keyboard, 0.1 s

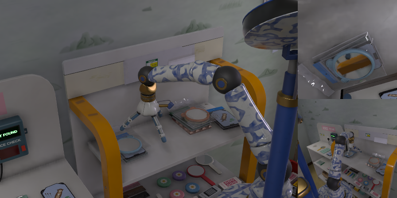R -15 862 1353, 0 100 1, -46 1 -89, 142, tips 0 -108 127, 95 55 129, -95 55 129. Base. Camera 950, -1 47 88, 100 2 0

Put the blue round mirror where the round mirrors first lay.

> a19 f8 s12
